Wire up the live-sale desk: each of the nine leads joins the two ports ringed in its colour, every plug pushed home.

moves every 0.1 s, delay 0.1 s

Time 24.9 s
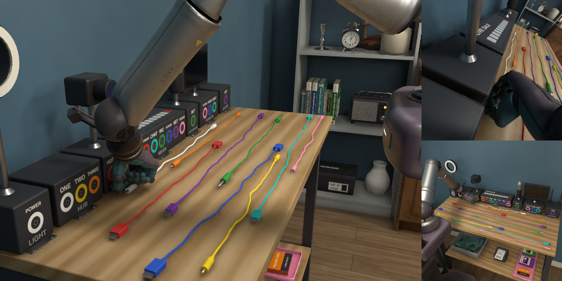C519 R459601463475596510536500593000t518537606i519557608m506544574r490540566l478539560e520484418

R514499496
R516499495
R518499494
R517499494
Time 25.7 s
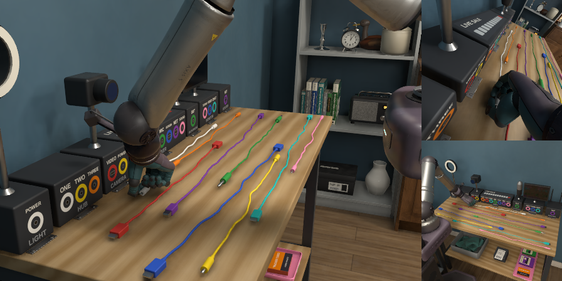C519 R467601460474596510534500594000t518537606i519557608m506544574r490540566l478539560e522480414

R501484503500468501500e512480484
R501483503500464501500
R502484503500466501500
R503487502500469501500
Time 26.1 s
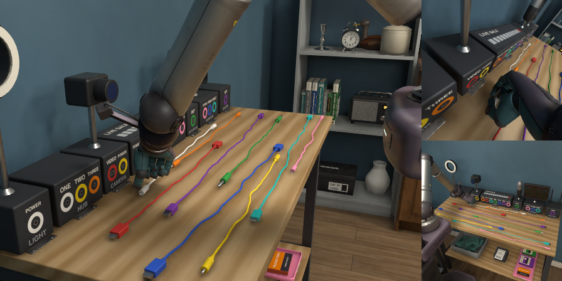C519 R467596461471596500500500600000t518537606i519557608m506544574r490540566l478539560e525474410

R505489503499472500500e506525438
R506489502499474499500e506547423
R504486502499474500500e505553433
R501484501500473501500e503547455
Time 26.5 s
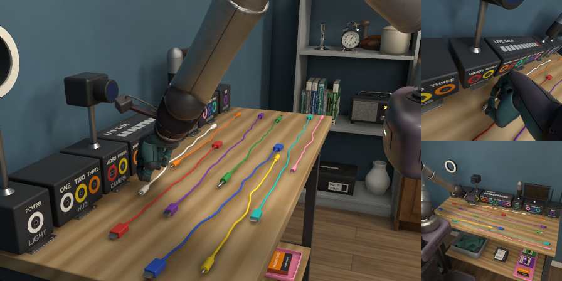C519 R468594461474596490468501595000t518537606i519557608m506544574r490540566l478539560e527480392

R502485504500468502500e497541478
R505488506500463502500
R508496507499459502500
R507505507499457502500
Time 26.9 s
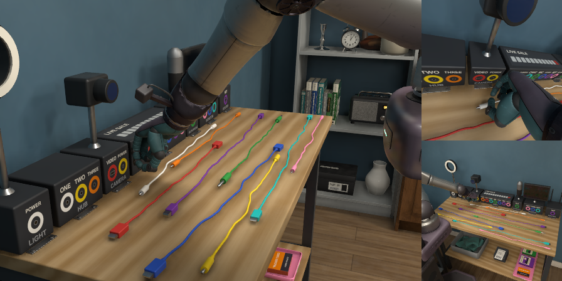C519 R469589462478596481435501576000t518537606i519557608m506544574r490540566l478539560e527494381

R506510505498462502500
R504511504498469502500
R503507502499480501500
R502504501
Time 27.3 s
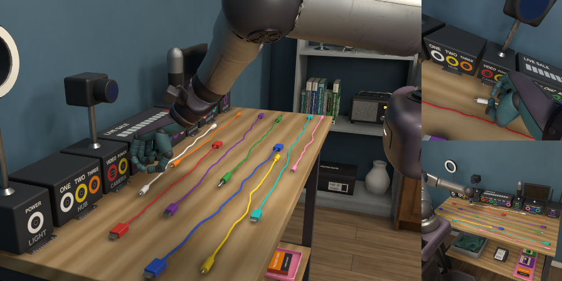C519 R471592463486595473411500546000t518537606i519557608m506544574r490540566l478539560e521503391

hold
R501500500499499500500
Re499505501
hold
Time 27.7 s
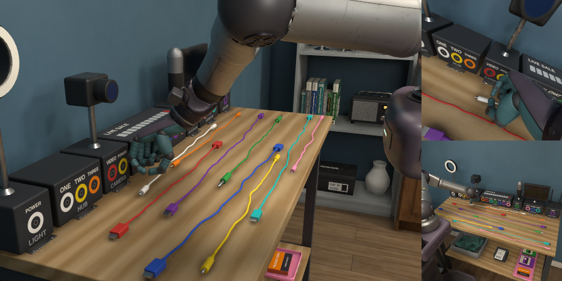C519 R471593463489595471407500538000t518537606i519557608m506544574r490540566l478539560e519505394

hold
hold
R500505497500496501500t500491501i499509500
R498511495500492501500t500490502
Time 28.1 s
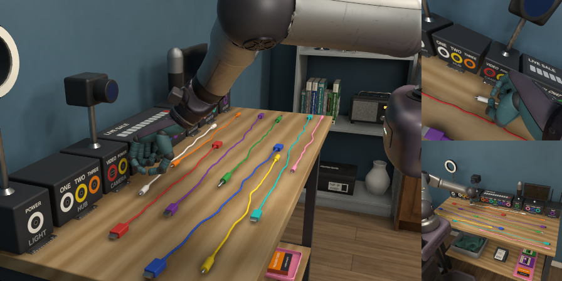C519 R471593463489595471407500537000t518537606i518557608m506544574r490540566l478539560e519506394

R497516493500489501500
R497518493500489500500t500497499
R499517495
R500515497t500500499
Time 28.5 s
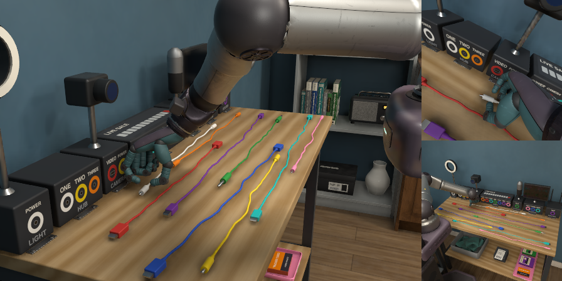C519 R470598461492595470404500526012t518528607i518566608m506544574r490540566l478539560e518509396

R500512499
R501509500
R501505501
hold
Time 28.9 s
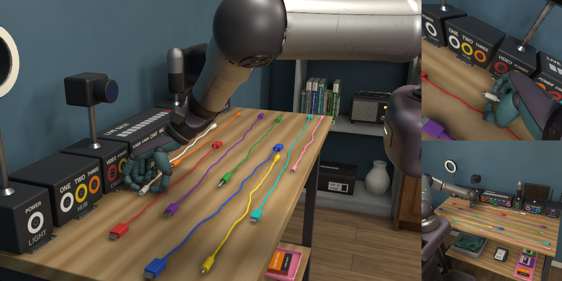C519 R470602460492595470403500525012t518528606i518566607m506544574r490540566l478539560e518512397

hold
R501502500t499505501i500496501
R501501500
R501500500t499505500i500495500
Ri500495500
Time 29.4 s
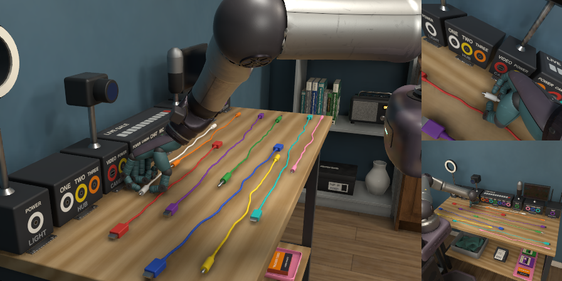C519 R470601460492595470403500525008t518530606i518563608m506544574r490540566l478539560e518512397

Ri500495500
Rt499502500i500495500
R502500500t500503500i501495500
R502499500t500502500i500499500
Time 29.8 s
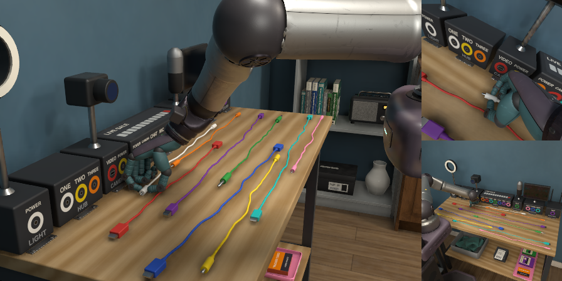C519 R470601460492595470403500525003t518533606i518558608m506543574r490540566l478539560e518511397

R502498500t500507497i501493496m500500499r500500499l501500499
R501495500t501515492i503486491m500500497r500500497l501500497
R501491500t502517490i504483489
R501487500500501501500t502512493i503488493m500500497r500500497l501500497e502495494
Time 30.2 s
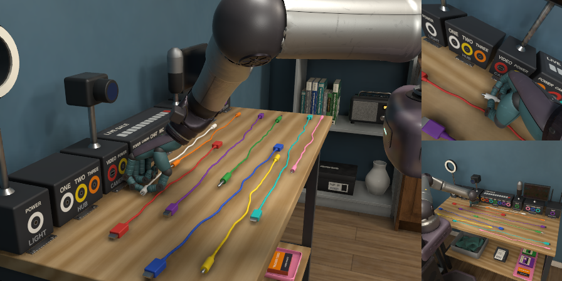C519 R470601460492595470403500525000t517535606i519556607m506543573r490540565l479539559e518511397

R501482498500506501500t501508496i502492496m500500497r500500497l501501498
R499477493501514500500m500500497l501500498
R495475479501524500500m500500497r500500497l500500498
R491477463501533499500m500500497l500500498e532468442
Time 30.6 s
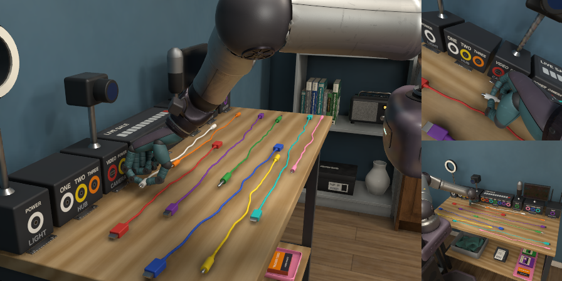C519 R470596460490595471405500531000t518535606i520556608m506544569r490540561l479540555e519507393

R487483449501539499500t501510494i500490494m500500497r500501497l500500498
R485488444501541499500t502512493i501488492m500500497l500501498
R487493450501536500500t502514492i503486491r500501498
R490496461501529500500t502516491i503485490m500501498l500501499
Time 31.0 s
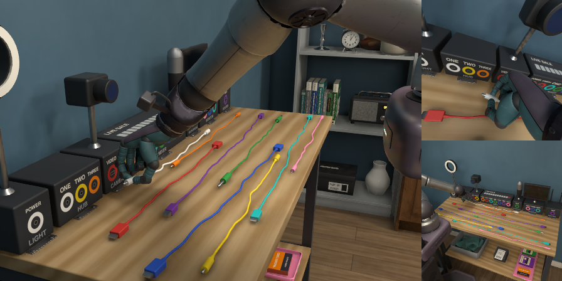C519 R465590445481596477425501566000t517535606i519556607m506544565r490541558l479540553e531495374

R493500470501523500500t503518489i504483488r500501499l500501499e507442529
R492499473501519500500t503519489i504482488m500501499e496435559
R489496470501520501500t502515492i503486491m500501499r499501499l500501499
R484493459501527501500t501511494i502489493r499501499
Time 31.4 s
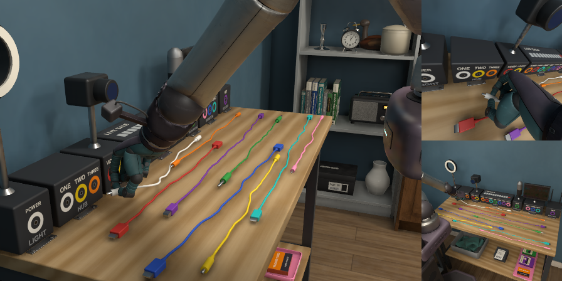C519 R462591434476596485449501586000t518535605i519555607m506545563r490541557l478541551e536477379

R482495449501535500500t501508496i502492495
R483501440500541498500r500501499
R483507440500543497500t502510494i500490494
R478510451499541497500t502513493i501488493
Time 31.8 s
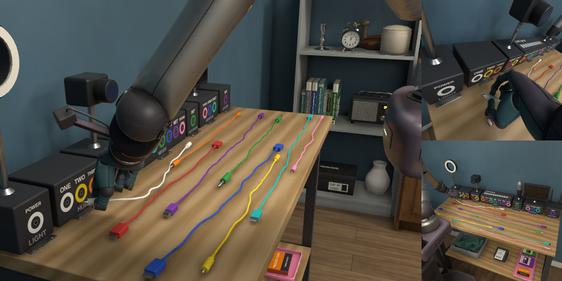C519 R455589419470595496482499598001t517535606i520555607m506545562r490542556l478542551e531471395

R473510467499537498500t502514492i501486491
R472508485499529499500t503516491i502485490e475562507
R477505496499521499500t503518489i504483488e479553512
R486502502500513500500t503519489e488535510
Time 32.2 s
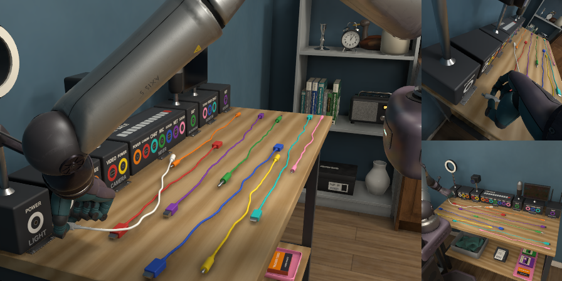C519 R446593406474596508526499597000t517535606i519555607m506545562r490543556l478542551e523490394

R494500503500506500500e493519507
Rt502514492i503486491e498508501
Rt502510495i502490494m500500499r500501499l500500499
Rt501508496i501492495
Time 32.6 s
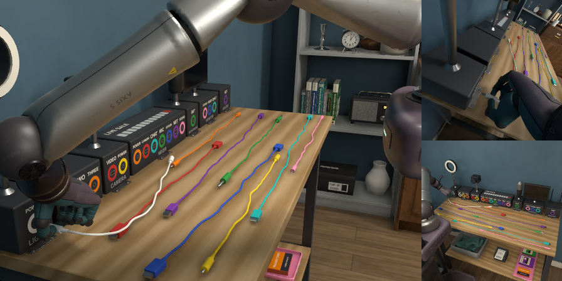C519 R443593407475596511536499593000t518535606i519555607m506545562r490543556l478542551e520498397

hold
R500498501500500502500m500500501l501500501
R499498503502501507500
R498498504503501511500
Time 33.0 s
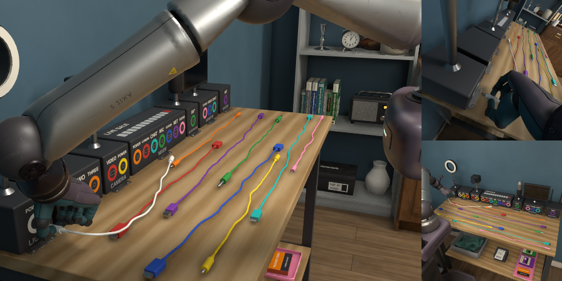C519 R442593407475596510536499593001t518535606i519556607m506545562r490544555l478542550e520498396

R497499505503501511500
R496499504502501507500
R495499503
R495499503
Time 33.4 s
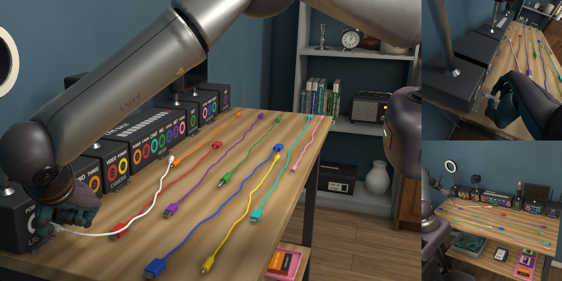C519 R441593408465593513537500593001t518535606i519556607m506545563r490544555l478542551e521496395

R496499503
R497499502500500501500
R497499502
R497499502
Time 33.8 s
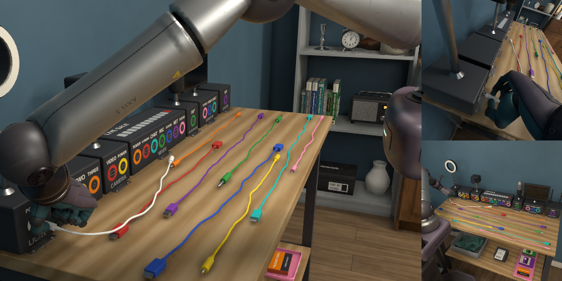C519 R439593409464592514538500593001t518535606i519556607m506545563r490544555l478542551e520498395

R497498502
R496497502t502509496i502490495r500500501
Rt502511494i502489493
Rt503513493i503487492
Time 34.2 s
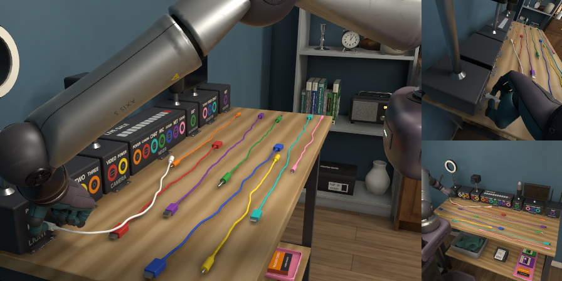C519 R438593409464592514538500593001t517535606i519556607m506545563r490544555l478542551e520499395

Rt503515492i502485490
Rt504516491i500482487
Rt505518490i504482487
Ri504482487
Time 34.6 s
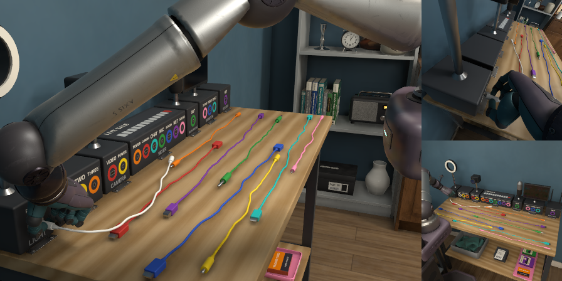C519 R437593409464592514538501593000t516536605i519556607m506545563r490544556l478542551e520499395

R499498502
R497498502
R495498503
R493497503
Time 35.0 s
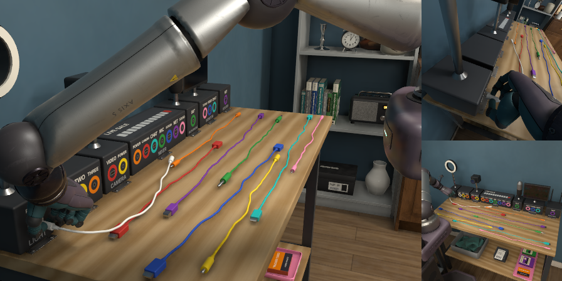C519 R437593409464592514538501593000t516536605i519556607m506545563r490544556l478542551e520499396

R492497504
R491496504
R490496504
hold
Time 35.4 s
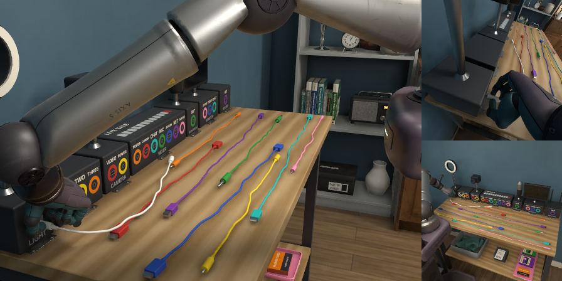C519 R436593410464592514538500593000t515536605i519556608m506545563r490544556l478542551e519501396

hold
R499498501
R503498501
R504499501
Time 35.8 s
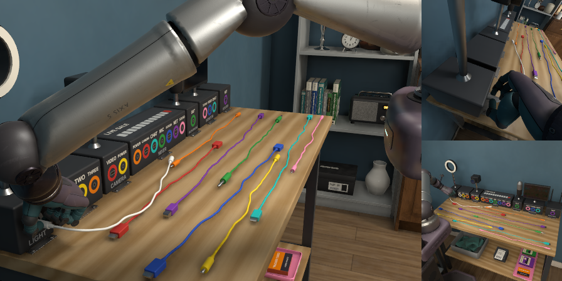C519 R435593410464592514538500593000t515536605i519556607m506545563r490544556l478542551e519502396

hold
Rt504518489i504482488
R502498501
hold
Rt503516491i503485490
Rt501508496i501492496
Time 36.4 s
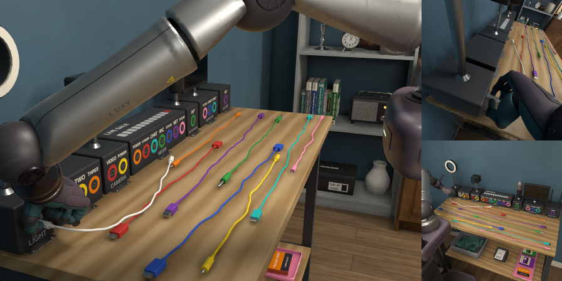C519 R436593410463592514538501593000t516535605i519555608m506545563r490544556l478542551e519500396

R502499501t500499500i500499500
Rt500498500i500502500
Rt500496499i499504499
Rt501494501i499508499m500499503r500498502l500499502
Rt501493502i499507500m500498507r500499503
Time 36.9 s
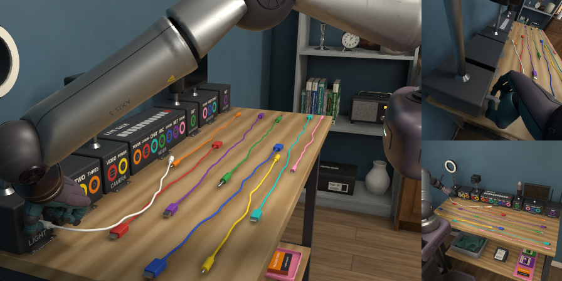C519 R436593410463592514538501593004t516533606i518558608m506545563r490544556l478542551e519500396

Rt501498501m500498507r500498506l501498505
Rt501502499i500501500m500499507r500500504l500499503
R506494499t501503499m500500505r500500504
R513488498r500500502l501498503
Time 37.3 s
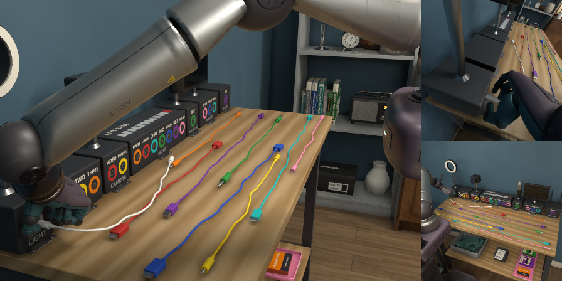C519 R436593410463592514538501593011t517528607i518564608m506543570r490541561l479540555e519500396

R525481501500500499500r500500502
R538476508r500500502l501499503
R550477519499500498500m500500501e520441503
R559481531499500498500r500499501
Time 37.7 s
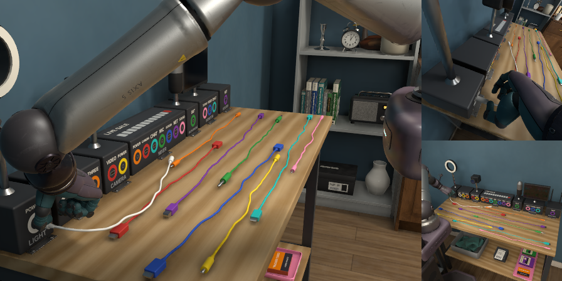C519 R441589410464592514538500593009t518530606i518564608m506543574r490542564l479538558e522490396

R562486543499500497500
R561490553r500499501
R554494561499500497500e518462521
R547496567499500497500
